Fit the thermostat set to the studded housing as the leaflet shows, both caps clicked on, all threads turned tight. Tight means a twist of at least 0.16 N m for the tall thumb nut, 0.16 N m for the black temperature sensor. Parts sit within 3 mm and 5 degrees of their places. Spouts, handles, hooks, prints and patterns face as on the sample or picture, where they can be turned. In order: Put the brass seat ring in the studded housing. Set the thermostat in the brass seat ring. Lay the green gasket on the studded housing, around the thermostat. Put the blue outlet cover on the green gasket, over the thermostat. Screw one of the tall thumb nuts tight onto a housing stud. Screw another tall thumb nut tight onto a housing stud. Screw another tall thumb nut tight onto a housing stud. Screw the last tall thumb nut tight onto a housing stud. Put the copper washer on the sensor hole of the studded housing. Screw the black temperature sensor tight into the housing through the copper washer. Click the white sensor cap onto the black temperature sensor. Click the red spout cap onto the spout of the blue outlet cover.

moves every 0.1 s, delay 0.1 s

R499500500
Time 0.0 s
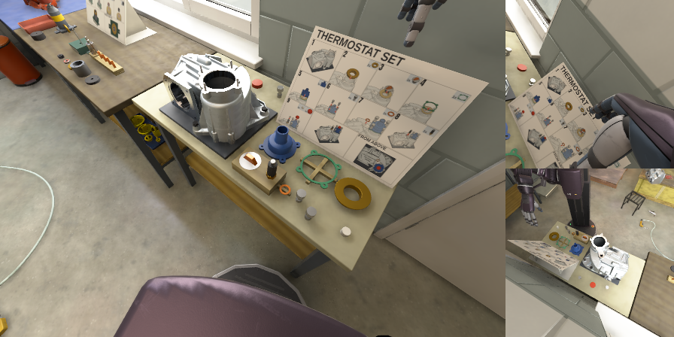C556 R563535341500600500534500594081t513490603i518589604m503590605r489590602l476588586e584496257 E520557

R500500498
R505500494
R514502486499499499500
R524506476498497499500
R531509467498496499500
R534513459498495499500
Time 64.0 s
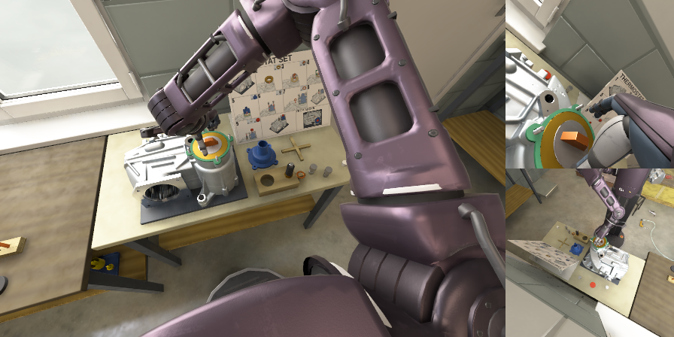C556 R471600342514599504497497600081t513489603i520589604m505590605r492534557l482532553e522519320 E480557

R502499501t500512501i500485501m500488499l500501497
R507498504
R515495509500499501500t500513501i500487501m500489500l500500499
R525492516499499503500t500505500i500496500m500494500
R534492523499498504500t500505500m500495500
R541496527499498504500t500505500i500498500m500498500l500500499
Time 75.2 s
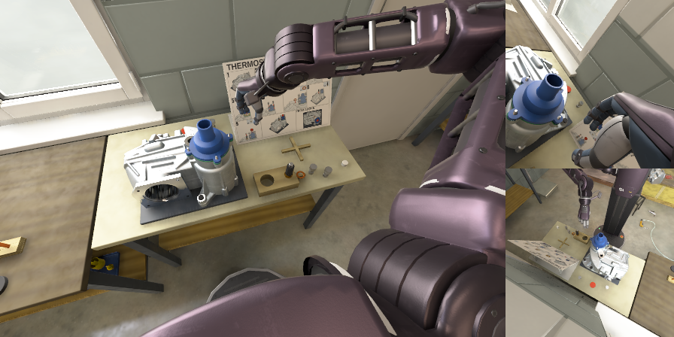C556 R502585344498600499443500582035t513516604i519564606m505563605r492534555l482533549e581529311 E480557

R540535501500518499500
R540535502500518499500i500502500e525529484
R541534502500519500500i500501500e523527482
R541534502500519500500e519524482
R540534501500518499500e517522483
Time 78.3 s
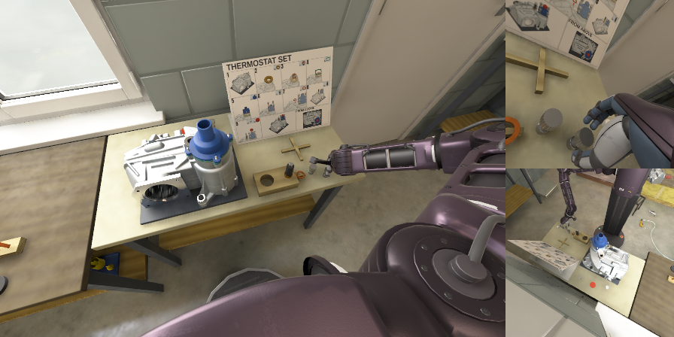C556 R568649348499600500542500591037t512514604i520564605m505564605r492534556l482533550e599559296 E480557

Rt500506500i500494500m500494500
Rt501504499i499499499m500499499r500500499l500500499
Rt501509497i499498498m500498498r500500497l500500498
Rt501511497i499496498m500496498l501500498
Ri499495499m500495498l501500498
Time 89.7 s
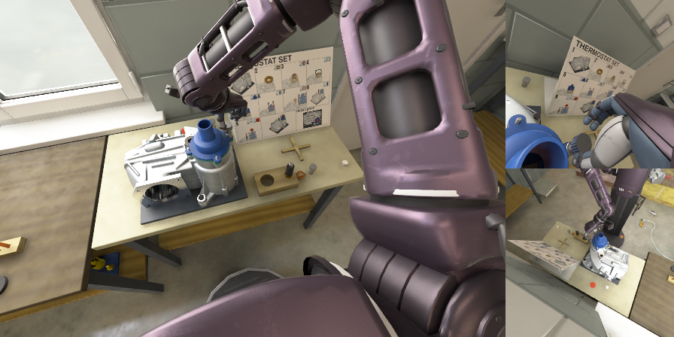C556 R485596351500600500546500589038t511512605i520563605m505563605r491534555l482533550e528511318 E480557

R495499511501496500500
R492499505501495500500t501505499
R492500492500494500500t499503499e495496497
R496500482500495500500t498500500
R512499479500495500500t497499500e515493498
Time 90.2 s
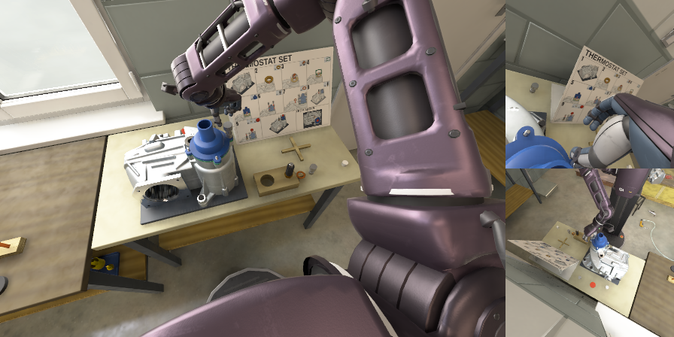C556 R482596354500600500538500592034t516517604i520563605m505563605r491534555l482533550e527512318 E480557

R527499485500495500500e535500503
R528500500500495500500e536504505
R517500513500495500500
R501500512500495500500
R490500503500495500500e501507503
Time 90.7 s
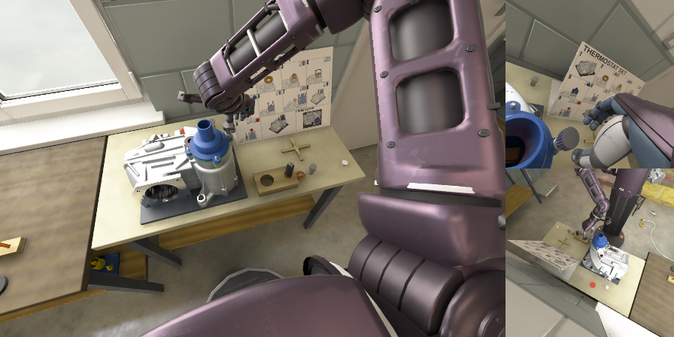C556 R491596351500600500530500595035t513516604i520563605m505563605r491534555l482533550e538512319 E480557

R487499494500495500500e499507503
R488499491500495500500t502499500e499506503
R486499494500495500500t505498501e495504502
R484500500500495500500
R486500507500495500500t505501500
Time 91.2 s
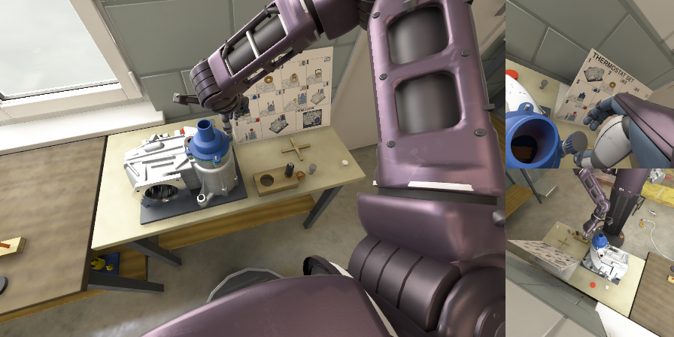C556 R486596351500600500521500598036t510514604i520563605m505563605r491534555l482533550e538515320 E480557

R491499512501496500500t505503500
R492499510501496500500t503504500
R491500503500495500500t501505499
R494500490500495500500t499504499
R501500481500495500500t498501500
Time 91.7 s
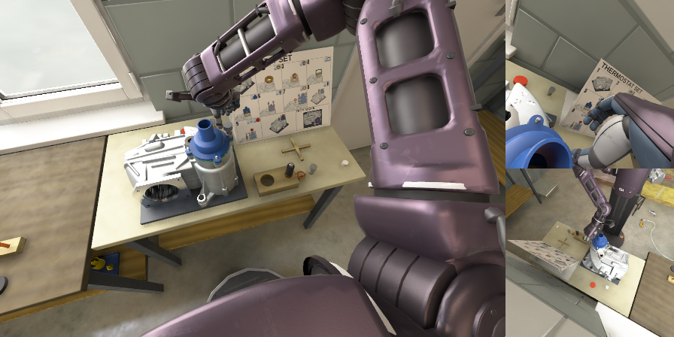C556 R481596355500600500513500599036t515515605i520563605m505563605r491534555l482533550e535516321 E480557

R517499484500495500500t498499500
R530499494500495500500t498499500e539505501
R526499508500495500500e536510502
R512500517500495500500e523513503
R497500512500495500500e508511503
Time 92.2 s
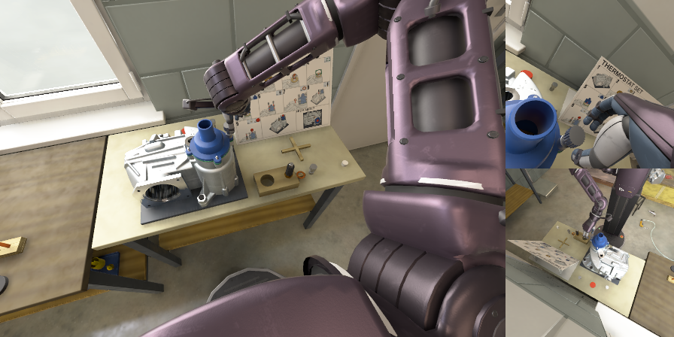C556 R489596351500600500504500600035t513515604i520563605m505563605r491534555l482533550e547518321 E480557

R489500501500495500500e501508503
R489499491500495500500e498504502
R491500487500495500500
R488499490500495500500t504499501
R484499495500495500500t505499501
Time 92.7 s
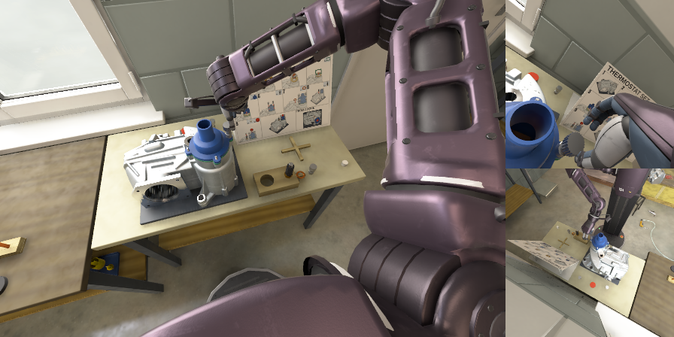C556 R487596352500600500495500600035t509516604i520563605m505563605r491534555l482533550e548521322 E480557

R484499504501495500500
R487500509501495500500t505503500
R489500507500495500500t503505500
R491500500500495500500
R497500490500495501500t499504499
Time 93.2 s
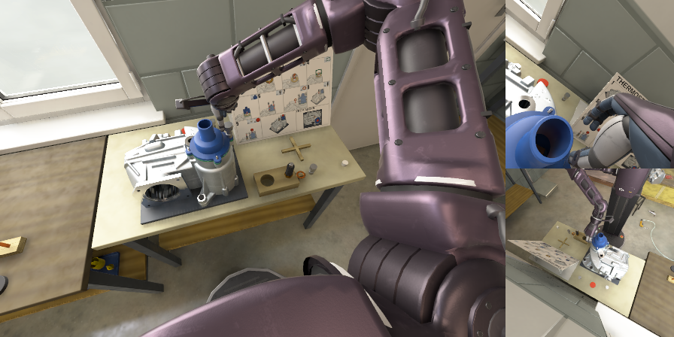C556 R480596353500600500486500599037t515513605i520563605m505563605r491534555l482533550e545522323 E480557

R505500483500495501500t498501499e515507501
R520499490500495500500t498499500
R531500503500495500500t498499500
R522500514500495500500
R506499519500496500500t499500500e511509500
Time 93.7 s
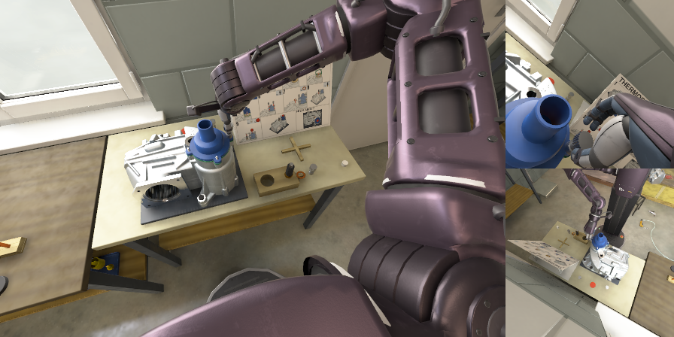C556 R486596350500600500477500597035t514515605i520563605m505563605r491534555l482533550e554524322 E480557

R493499511500496499500e500510503
R490500499500495500500
R492500489500494500500
R494500485500495500500
R491499486500495500500t504500500
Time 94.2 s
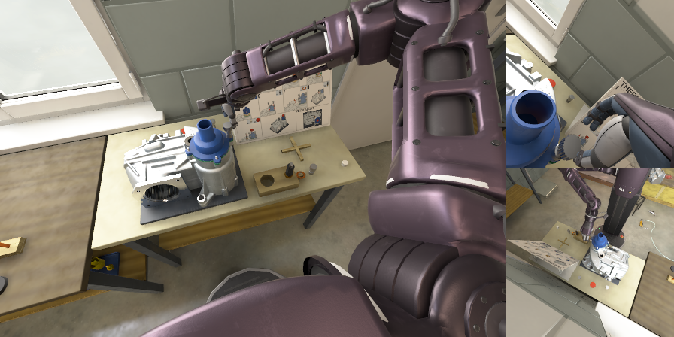C556 R486596354500600500468500595035t509516604i520563605m505563605r491534555l482533550e557527322 E480557

R486499491501495500500t505500500
R484500499500495500500t505501500
R485500506500495500500
R488499504500496500500t503504500
R490499499500496500500t501506500
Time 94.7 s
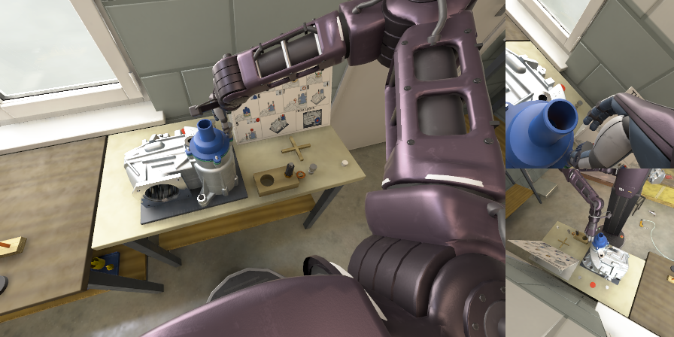C556 R480596352500600500460500592039t515511605i520563605m505563605r491534555l482533550e553528323 E480557

R494500497500497500500t499504500
Rt498501500
Rt497499500
hold
Rt499499500
R502499494500499500500
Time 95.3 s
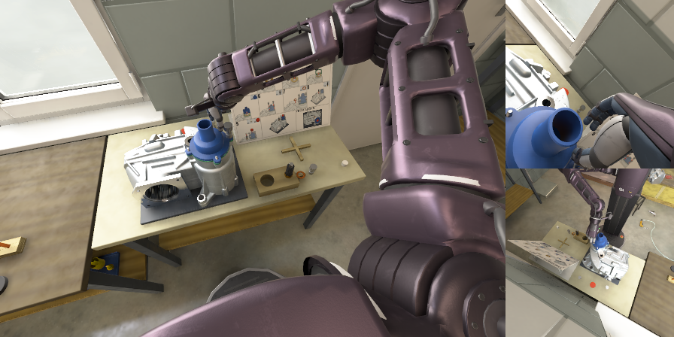C556 R478596351500600500456500590034t513516605i520563605m505563605r491534555l482533550e551528324 E480557

R508499487500497500500
R514499487500495500500t500504499i500499500m500498499
R518500495500495500500t501516497i500493499m500493498r500500499l500500499
R515500500500490500500t500506499i500498500m500498499r500500501l500500501e520500494
R507500501500482500500t501516496i499492499m500492498r500500498l500500499e517499494
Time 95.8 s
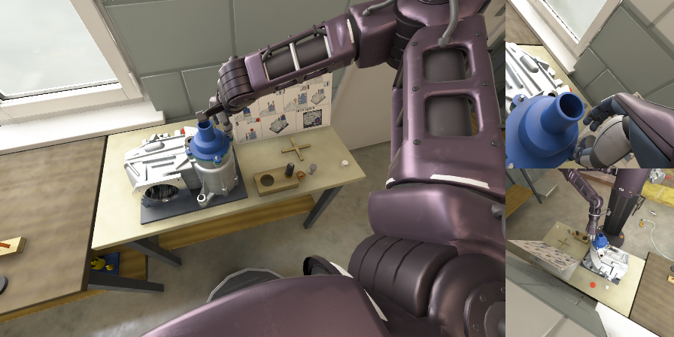C556 R483596348500600500451500587028t513520604i520561605m505561604r491534555l482533550e558528322 E480557

R502499501501476500500t500520493i499491498m500491497r500500497l500500498
R500499501501474500500t502529487i499486496m500487495r500500497l501500498e513506497
R499499502500479500500t502529486i499488496m500488495r500500498l501500498
R499499502500489500500t501531485i498485495m499485494r500500498l501500498
R498499501500502500500m499485494r500500498
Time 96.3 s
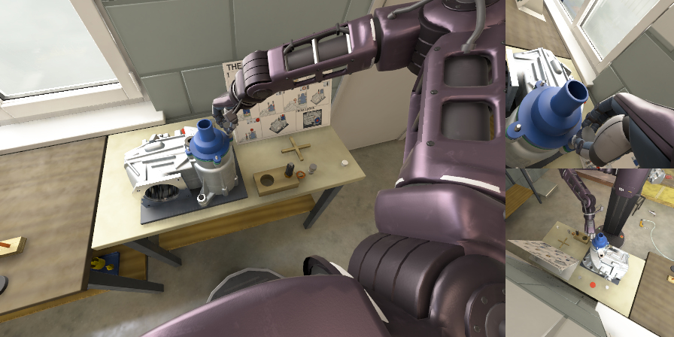C556 R485596348500600500423500564016t517527603i520555604m505556603r492534552l483533547e565529320 E480557

R498499501500515500500r500500498l500500498
R499499501500529500500r500500498l500500498
R499500501500543500500t499531484r500500498
R499500501500551500500e467496509
R499500501501554500500e455486507
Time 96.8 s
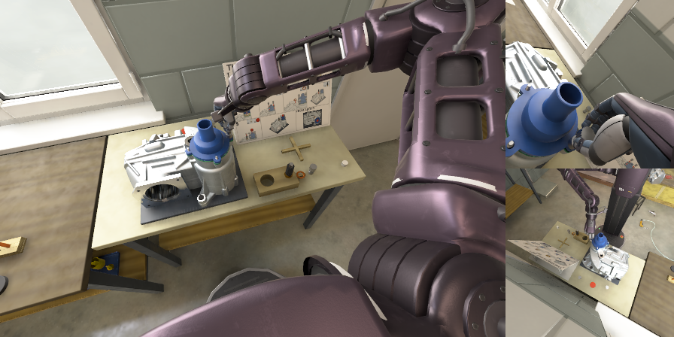C556 R485596348500600499449501586015t518527603i519554604m504555603r492534549l482533545e561530322 E480557

R499500501500553499500t498530484m500485494r500501499l500501499e445473501
R499500500500553499500e437465493
R500500500500553499500e433463485
R501499501501554499500e439475484
R501499500501548500500t497530485r500501499l500501499e454490488
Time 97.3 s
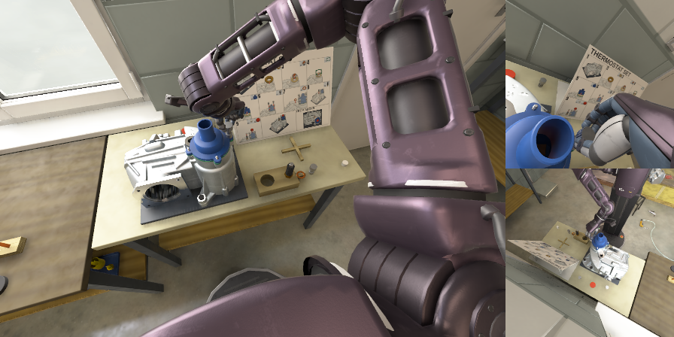C556 R485596348500600499539501592015t517527603i519554604m504555604r492534548l482534543e533517321 E480557

R501499500500537500500e468498492
R501499499500524500500
R501499499500511500500
hold
hold
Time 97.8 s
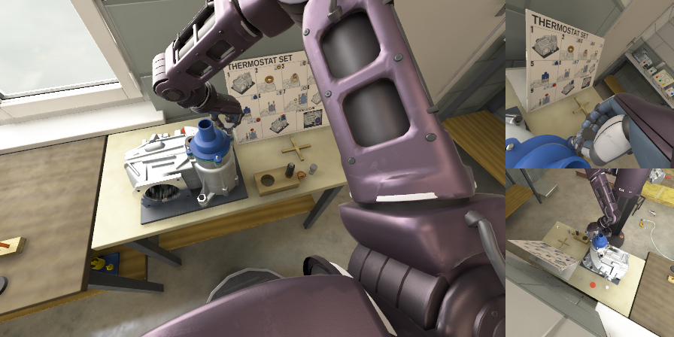C556 R485596348500600500583500556015t516527603i519554604m504555604r492535547l482535543e519514317 E480557

Rt498524489i499490497m500488495r500501500
R501499498500496500500t499509497i500496499m500496498
R501499498500488500500t500499500i500501500m500501500r500499500
R501499499500477500500t500497500i500503500m500503500r500499500
R500500499500463500500t499497500i500504500m500504500e520489499
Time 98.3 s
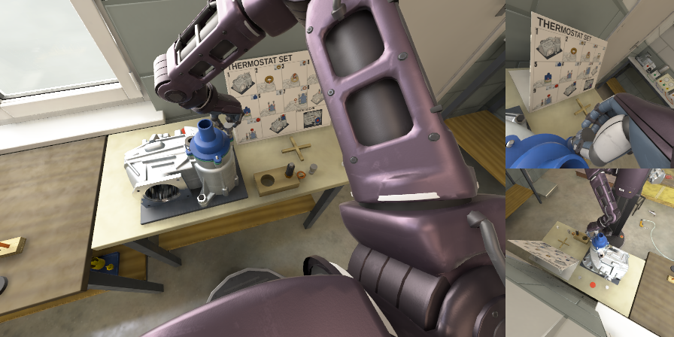C556 R485596348500600500577500563019t517524604i519555605m504556604r492535547l482535543e519514317 E480557

R500500499500452500500
R500500498499447500500i500499500m500499500e547501507
R500500497499446500500m500498500e563520514
R499500498500444501500t498500500e572537516
R499499499500445501500e569538509
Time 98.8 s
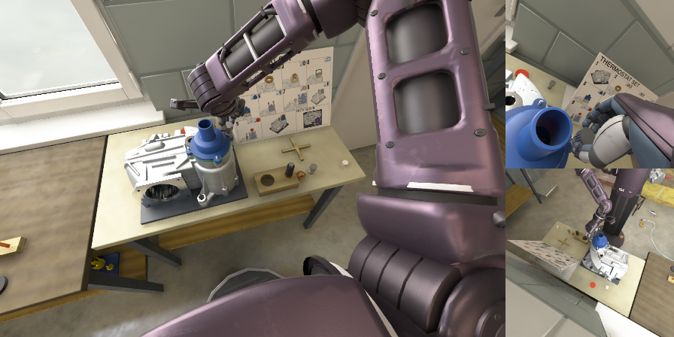C556 R485596348500600499506501600023t516522604i519556604m504557604r492535547l482535543e537514319 E480557

R499499499501445501500e560535502
R499499499501447501500t496498501i501498501m502498501r500499508l501498508
R499498499501456501500e531514495
R499498499501467501500i500497501m501497501e520512496
R499499499501481501500i500496500m500496500l500500502
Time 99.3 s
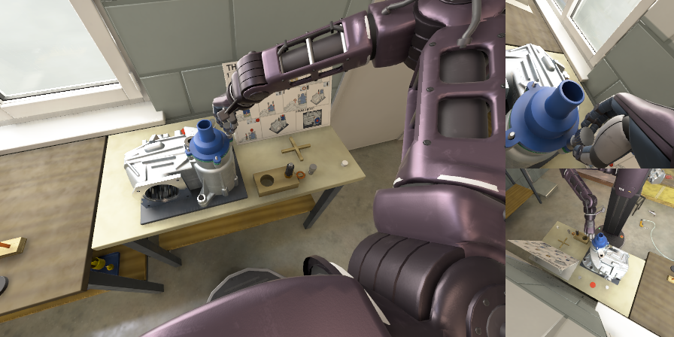C556 R484596348500600499429501570023t513519605i520555605m505556605r492534554l483533549e562527320 E480557

R499499499501495501500t501509498i499496499m500497499
R499499498500510500500t502524493i498490496m500492496r500500498l500500498
R500499498500522500500t504535485i497484493m499486493
R499499499500535500500t505535483i497482492m499484492r500500497
R499499499501546500500t505535483i497480492m499483491l501500498
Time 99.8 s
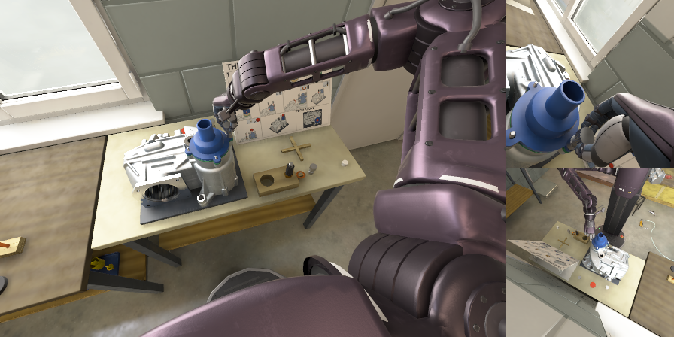C556 R485596348500600499436501577017t512524604i519553605m505553605r492534553l482533549e564529321 E480557

R499499500501553500500r500500498e461490508
R499499499500554500500r500500498l501500498e449477504
R499499499500554500500t505533484m501484492r499500498l500500498e439464496
R499499499500553499500t504532485i501480492m501485493r499500498l500500498e434461488
R500499499500553499500t503531486i502481492r500500498l500500498e435468483
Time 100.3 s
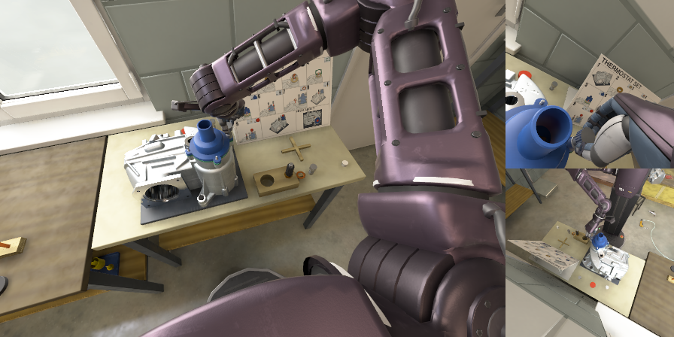C556 R485596348499600500521500598017t513524604i515554605m504553604r492534550l483533546e543522323 E480557

R500498499500552500500t502530487i502482493m500486494r500501498e446484486
R499498499500544500500t502528488i500483494e460494489
R499498499500532500500t504526489i497486495m501487494l500501499
R499498499500517500500t506524491i497488496m501488495r500501499
Rt506522492i497489496m501489495
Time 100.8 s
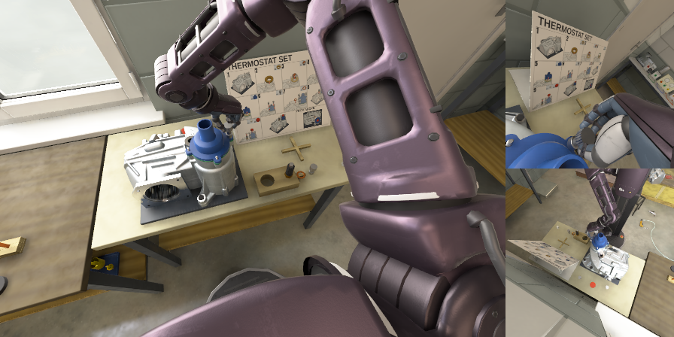C556 R485596348500600500581500558016t509524604i521552605m504553605r492535548l482534544e519514317 E480557

R499499498500501500500t506520493l500501499
R499499499t506519493i497490496m500490495r499501499
Rt506518494e498497498
Rt506520494i498489496
Rt506525491i498487495m500488495
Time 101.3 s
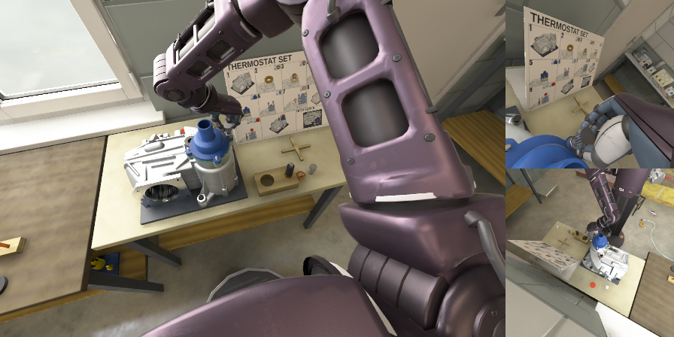C556 R485596348500600500583500556017t510523604i520552605m505553605r491536547l482535543e518514317 E480557

Rt506528489i498485494m500487494
Rt503515496i498492498m500493498
Rt500499500i499500500m499500500
R502498496501497500500t500497500i499502500m499502500
R510499491500494500500t500496500i500504500m500504500
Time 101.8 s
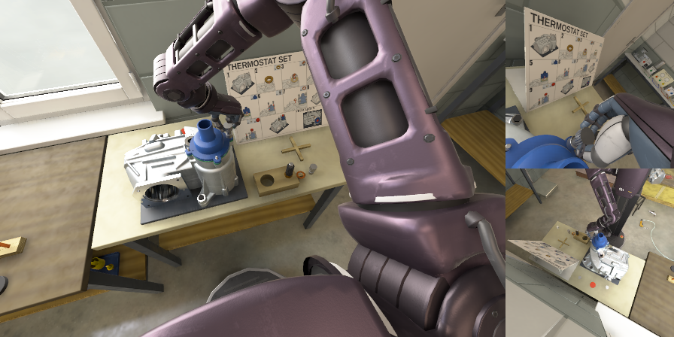C556 R485596348500600500583500556019t510522604i520554606m505554605r491536547l482535543e518514317 E480557

R517499492500491500500t501492500i500509500m500509500r500500501l500500501
R521499502500490500500i499510500m501508500r501497503l501498502
R514499510500489500500t502496500i500506500r500498505l500498504
R501500510500489500500r500499503l500499503
R490500505500488500500t501501500r500500502l500500502
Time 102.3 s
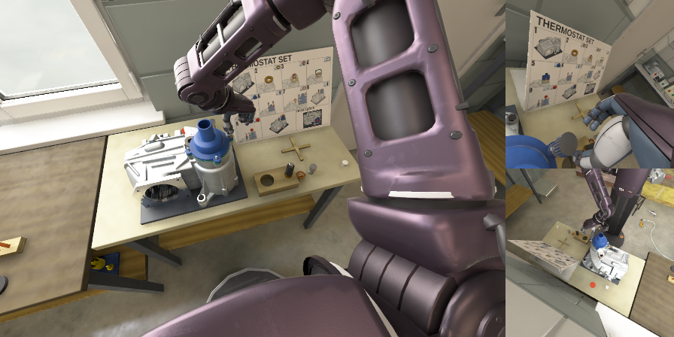C556 R492596349500600500572500569036t512514604i520564606m505563605r492534551l482533546e526511317 E480557

R485500499500488500500r500500502l501500501
R483500498500488500500t504501501l501500501
R483500503501489500500t506501501r500500502l500500501
R487500510500489500500t506501500r500500502l500500501
R494499514500488500500t506502500l500500501e509508506
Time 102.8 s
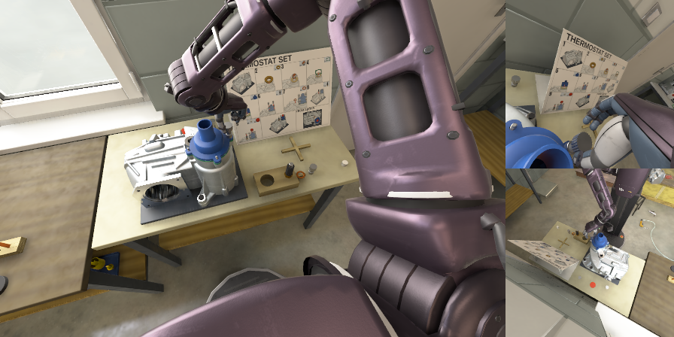C556 R485596351500600500556500583037t511513605i520564606m505563605r492534553l482533548e525512317 E480557

R496499513500488500500r500500502l500500501e512509507
R493500509501489500500t502505500l500500501
R491500499501489500500l501500501
R491499485500488500500t498501500
R503499479500488500500t497499500
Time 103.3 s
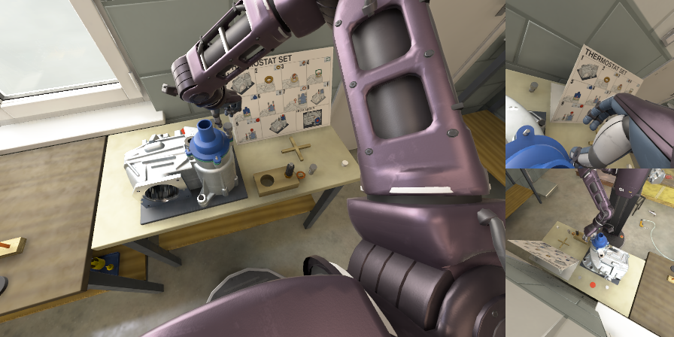C556 R482596354500600500538500593034t516517605i520564606m505563605r492534555l482533549e528514319 E480557

R522499483500489501500
R529500495500489501500e540501502
R521499510500488500500e538511505
R506500515500488499500e526517507
R493500509500489500500e512513505
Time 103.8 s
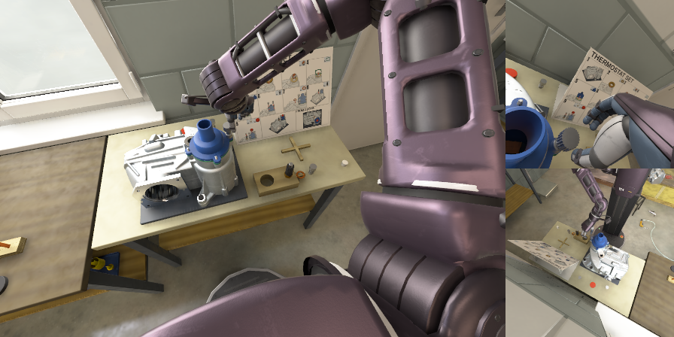C556 R490596352499600500518500598035t513515605i520564606m505563605r492534556l482533550e541514320 E480557

R488500498500489500500e506509504
R488499490500489500500e507508503
R488499489500488500500e506509503
R484499493500488500500
R482499499500488500500t507498500
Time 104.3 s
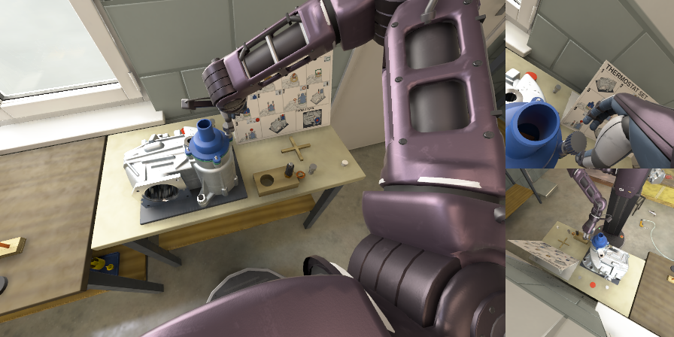C556 R486596351500600500497500600034t507517604i520564606m505563605r492534556l482533550e546519321 E480557

R482499505500489501500t510498500e501510504
R485499507500489501500t511503500e504513505
R487500504500489500500t508507500e503508503
R493500494500489500500t503506500
R501500483500488500500t498502500
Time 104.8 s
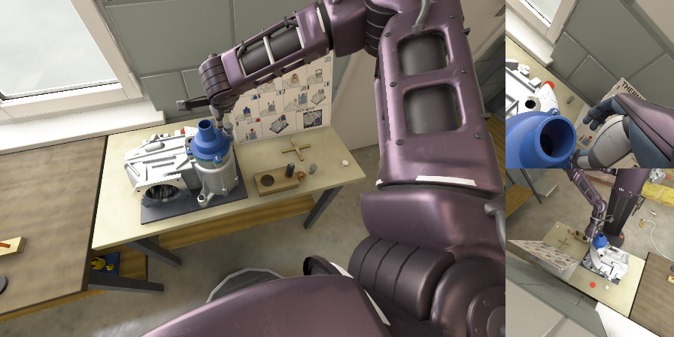C556 R479596353500600500477500597037t517514604i520564606m505563605r492534556l482533550e546523323 E480557

R510499483501489500500t496503500i499497500m500499500
R516499491500489500500t497514497i499491498m500493498r500500498l500500499
R515499498500487500500t498505499i500496499m500497499r500500499l500500501e529510497
R508500500500485500500t501517496i499491498m500491498r500500498l500500499e525512498
R503500500500480500500t497496501i500502501m500501501r500500501l500500501
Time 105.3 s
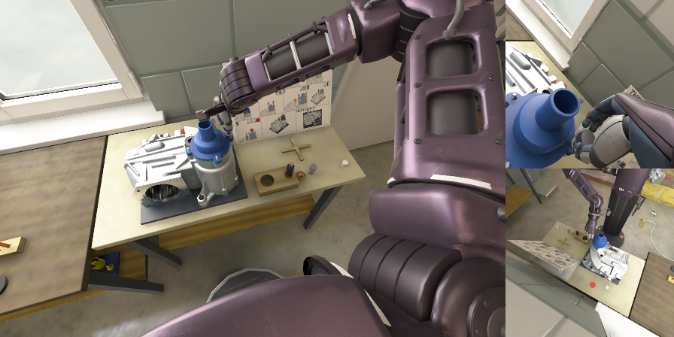C556 R484596348500600500456500590023t515522603i520558604m505559604r492534554l482533549e556525322 E480557

R500500500500473500500t497495501
R499500501500471500500t497502500i500500501m500500501
R499500500500476500500t501520494i499491497m500491497r500501498l500500499e511507498
R499499499500485500500t504533486i498483495m499484494r500500497l501500498
Rt504534483i499484494m499485493e506509500
